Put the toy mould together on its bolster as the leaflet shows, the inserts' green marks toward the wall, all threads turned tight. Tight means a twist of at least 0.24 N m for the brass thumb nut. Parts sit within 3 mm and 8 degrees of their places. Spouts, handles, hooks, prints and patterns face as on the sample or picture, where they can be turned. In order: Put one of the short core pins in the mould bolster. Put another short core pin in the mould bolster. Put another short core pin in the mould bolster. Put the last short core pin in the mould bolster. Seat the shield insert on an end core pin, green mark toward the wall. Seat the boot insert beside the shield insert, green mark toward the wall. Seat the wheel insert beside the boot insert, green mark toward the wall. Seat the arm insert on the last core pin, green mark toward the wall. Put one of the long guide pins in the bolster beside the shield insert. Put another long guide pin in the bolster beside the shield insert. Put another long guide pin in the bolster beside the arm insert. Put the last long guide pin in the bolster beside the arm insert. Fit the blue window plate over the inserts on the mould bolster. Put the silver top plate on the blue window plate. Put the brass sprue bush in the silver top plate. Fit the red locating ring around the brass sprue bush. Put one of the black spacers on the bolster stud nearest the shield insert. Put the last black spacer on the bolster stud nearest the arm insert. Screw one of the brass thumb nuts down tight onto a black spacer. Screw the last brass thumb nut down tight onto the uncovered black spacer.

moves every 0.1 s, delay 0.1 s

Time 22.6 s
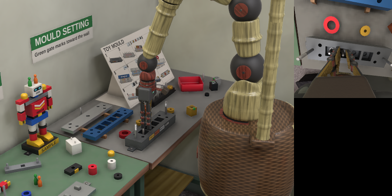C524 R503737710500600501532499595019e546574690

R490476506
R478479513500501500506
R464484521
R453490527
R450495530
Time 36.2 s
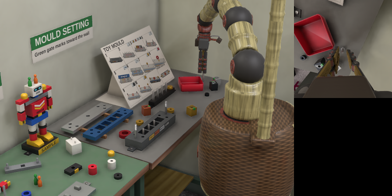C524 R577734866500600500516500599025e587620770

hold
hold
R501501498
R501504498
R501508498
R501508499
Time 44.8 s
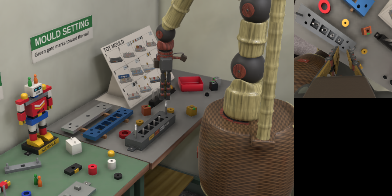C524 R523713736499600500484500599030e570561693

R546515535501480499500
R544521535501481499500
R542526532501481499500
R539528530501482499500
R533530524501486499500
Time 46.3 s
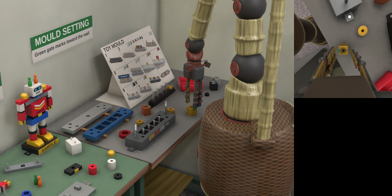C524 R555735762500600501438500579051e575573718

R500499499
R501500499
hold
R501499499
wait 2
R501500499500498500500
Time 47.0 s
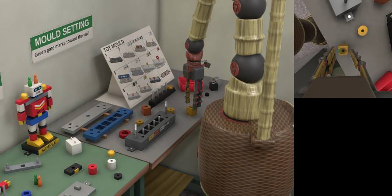C524 R555736763500600501438500579051e575573718

R501501499500497501500
R501502499
R501502499
R501505499
R501508499
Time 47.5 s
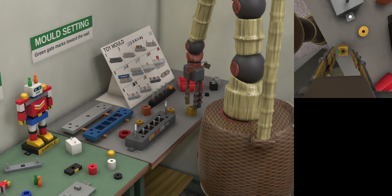C524 R555737763499600500436499577051e575574719

R501508499
R501506499500500500476
R501503499
R501502499
hold
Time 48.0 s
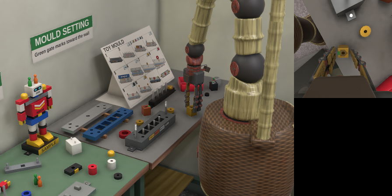C524 R555741763500600500436500577051e574577722

hold
hold
hold
R500489499
R500478498
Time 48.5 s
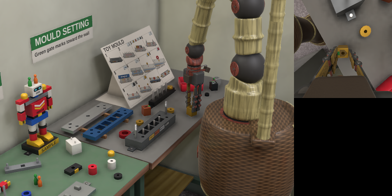C524 R555741763500600500436500577035e574577722

R498462497501504500500
R495452492500508500500
R489447486500517500500
R483450479500525500500
R478459474499532500500
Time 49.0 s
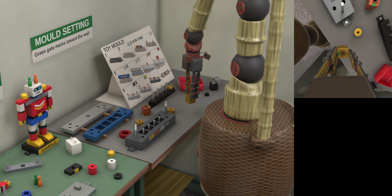C524 R552721759500600501449499586035e578566709

R474468471499536500500
R473478469499538500500
R474485469499539501500
R474491469499539501500
R474494469499539501500
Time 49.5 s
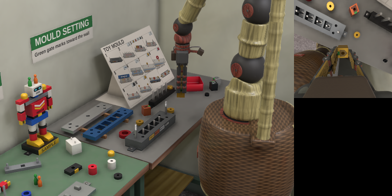C524 R539709745500600501510499600035e579558693

R474498468500539501500
R474500468500538501500
R473501468499538501500
R473502469499539501500
R473503470499539501500
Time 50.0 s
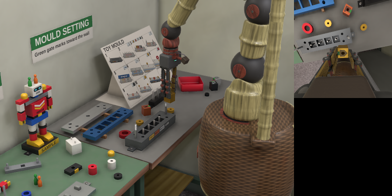C524 R526710729500600501569499573035e576558687

R473503470500539501500
R473503469500539501500
R473504468499539501500
R474505469499539501500
R473507470499538501500
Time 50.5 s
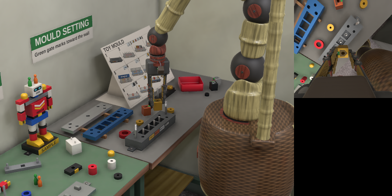C524 R512712714500600501599500514035e569559684

R474511471500537501500
R476516472500535501500
R481520477500529501500
R486523483499522501500
R493520490499513501500
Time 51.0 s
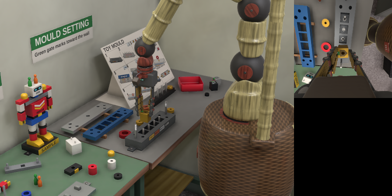C524 R500721700500600502590500456035e555565681

R498514496499506501500
R501506499
hold
hold
hold
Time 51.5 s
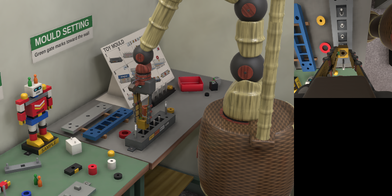C524 R499726699499600501587501451035e552567682

hold
R500498501
hold
R501498501
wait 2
R501499500
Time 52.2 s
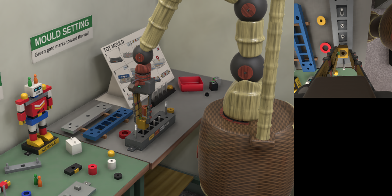C524 R499726699500600501587501451035e552567682

R501500499501499500500
R501501499
R501501499
R501502500
R501504500
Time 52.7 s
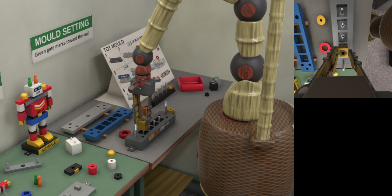C524 R499727699500600502588501452035e551568682

R502506500
R502507500
R501506500
R501505501
R501504500
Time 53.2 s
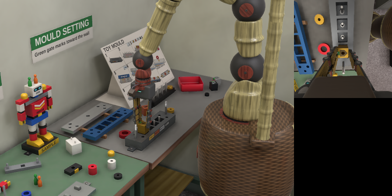C524 R499731699500600501588501452035e548570683

R501505500
R501508500
R501509500
R501508500
R501505500
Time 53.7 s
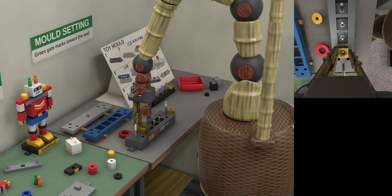C524 R499735699500600501588501452035e545573684

R501502500
hold
R501499500
hold
hold
R501500500500500500510
R501500500500500500509
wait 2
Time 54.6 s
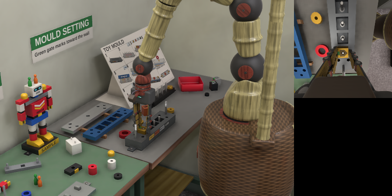C524 R499737699500600501588501452035e544574684

hold
hold
R502494500
R502486500
R501480503500499500500
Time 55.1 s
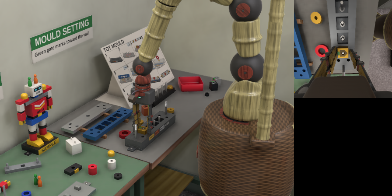C524 R499737699500600501588501452044e544574684

R501477509500497500500
R502480520500492500506
R502484533500487500500
R503491542500483499500
R502495546500481500500
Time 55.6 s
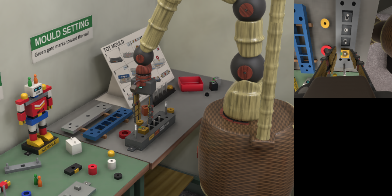C524 R499728706499600501592501461044e550569686

R503499547500481500500
R503500547500481500500
R503500547500481500500
R503499546501481500500
R504500546501481500500
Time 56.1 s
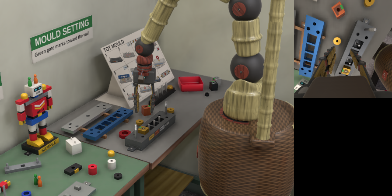C524 R500727730499600500600501493050e550571698

R503500546501481500500
R503503545501481500500
R502505542501482500500
R503509536501484500500
R502512529501487500500
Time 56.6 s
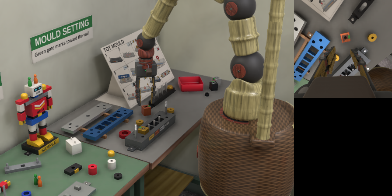C524 R501729755499600500596501528050e549578713

R502513519501491500500
R501512509
R501507502
R501503499501500500500
hold
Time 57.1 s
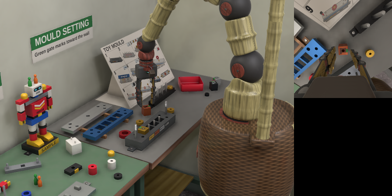C524 R501735762500600500592500538050e547582718

R501498499
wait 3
R501498498
hold
R501497498
hold
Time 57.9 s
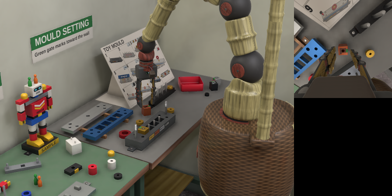C524 R501735762500600501592500538050e547582717

hold
hold
R501502499
R501505499
R501508498
R501508499
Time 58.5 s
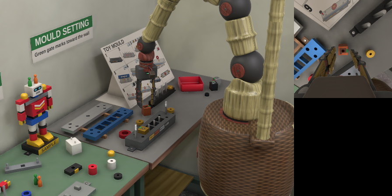C524 R501736762500600501592500538050e547583718

R501508498
R501507499500500500476
R500504499
R501501499
R501499499
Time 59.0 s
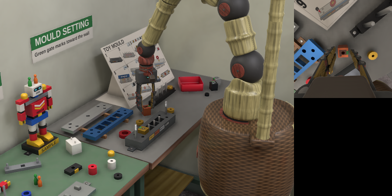C524 R501741762500600500592500538050e545586719

hold
hold
hold
hold
hold
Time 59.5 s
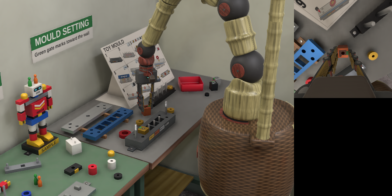C524 R501741762500600500592500538035e545586719

hold
R501489498500499500500
R501480496500496500500
R501468489500487501500
R503464479500477500500
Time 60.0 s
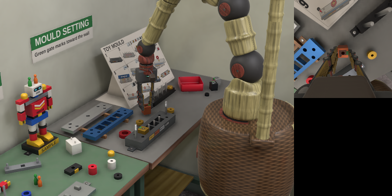C524 R501737761500600500591500542035e547581716

R503467472500468500500
R503475469500464500500
R502483469500462500500
R502486469500462500500
R502489469500462499500
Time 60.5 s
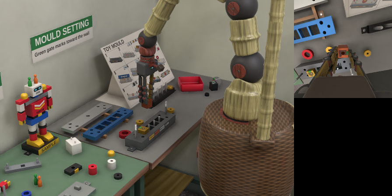C524 R503725749499600501559500581035e552573706

R503491468500462500500
R503492468499461500500
R504492468499462500500
R503493468500462500500
R503494468500462500500
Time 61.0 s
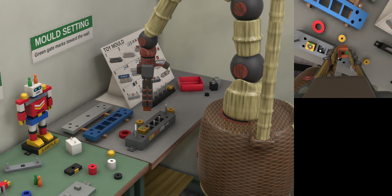C524 R504721732500600501490499600035e556567695

R502494469500462500500
R502494469500462500500
R503497469499463500500
R503500471499465500500
R503505476499471500500
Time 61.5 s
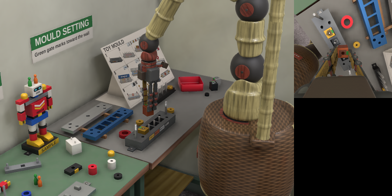C524 R504720718499600501436499577035e558565689

R502508481500477500500
R502510488500485500500
R502510493500492500500
R501505498
hold
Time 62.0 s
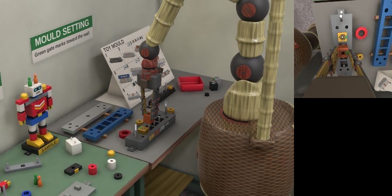C524 R505725709500600501413499549035e556566686

hold
R502498500
hold
hold
hold
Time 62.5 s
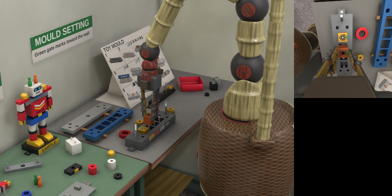C524 R505725709499600501413499549035e555567687

R501498501
hold
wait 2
R501500499500499500500
R501503499500498500500
R501505500
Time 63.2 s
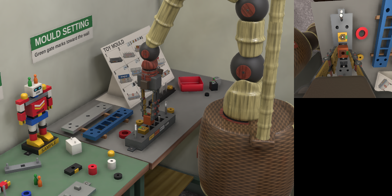C524 R505726710500600501413499549035e554567687

R500505500
R501505500
R501506500
R501506500
R501505500
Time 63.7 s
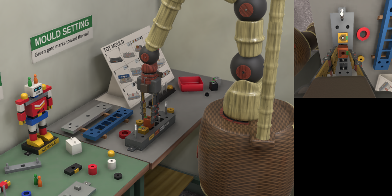C524 R505730710500600501412499548035e552569688

R501505500
R501505500
R501507500
R501509499
R501509499
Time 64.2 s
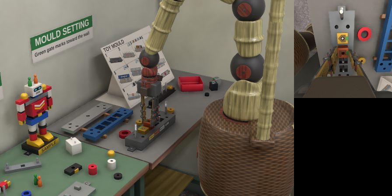C524 R505734710499600501412499548035e550571689

R501506500
R501501500
hold
hold
R501500500500500500510
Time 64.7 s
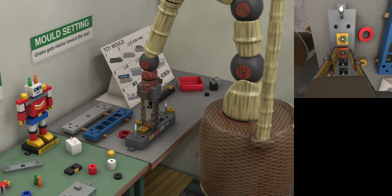C524 R505737710500600501412499548035e547573690

R501500500500500500509
hold
hold
hold
hold
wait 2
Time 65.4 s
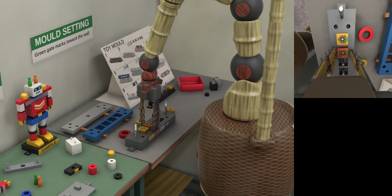C524 R505737710500600501412499548044e547574690

R502494499
R502486500
R502475502
R504464505500502501500
R510460513500506500506
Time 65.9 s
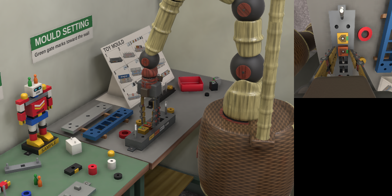C524 R505732710499600501412499548044e551571689

R517461525500511500500
R524469536500515499500
R527477544500519500500
R530486547500520499500
R531492547500520499500
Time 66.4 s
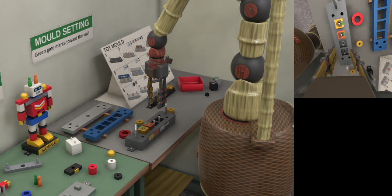C524 R514716723499600501423498564047e566562689

R531497547500520499500
R531500546501521499500
R531502547501521499500
R531504547501520499500
R531505546501520499500
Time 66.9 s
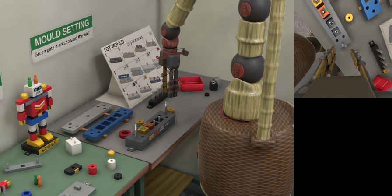C524 R528714747499600500450499587050e571562698

R530505546501520499500
R531505546501521499500
R531505546501520499500
R531505546501520499500
R530505546501520500500
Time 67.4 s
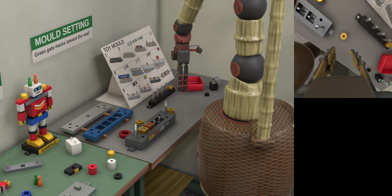C524 R543717770500600500482500598050e574567712

R531506546501521500500
R531506546501521499500
R531505546501520499500
R530505546501520499500
R531505545501520499500
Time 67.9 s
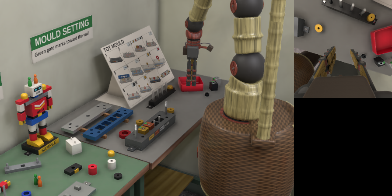C524 R558720794500600500517500599050e579573727

R531505545501520499500
R530505546501520500500
R530505545501520500500
R530505545501520500500
R530504545501520499500
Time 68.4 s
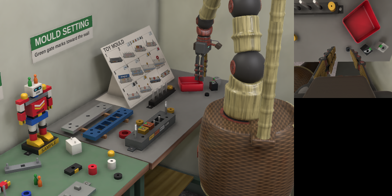C524 R572723817500600500550501587050e586583741

R530505545501520499500
R530505545501520499500
R529506544501520500500
R528508542501519500500
R525512536502516500500
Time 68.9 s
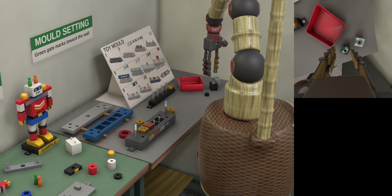C524 R587727841500600499576500564050e592596755

R519516528501513500500
R513516517501508500500
R506513508501504499500
R502508502
R500503499
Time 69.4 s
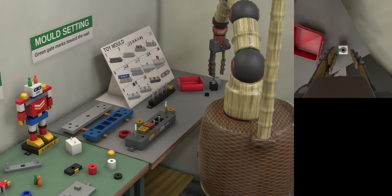C524 R595734854500600500588500548050e597609764

hold
hold
hold
hold
hold
R501497498
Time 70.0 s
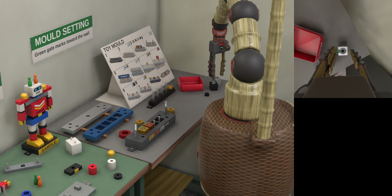C524 R595736854501600500588499548050e596610764

hold
hold
hold
R500501498500501501500
R500505498
R501508498
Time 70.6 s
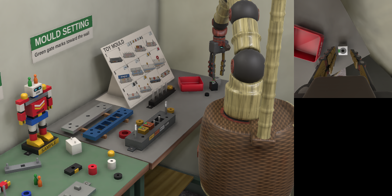C524 R595735854500600500588499548050e597609764

R501509499501501500500
R501507499
R501506498500500500476
hold
R501501499
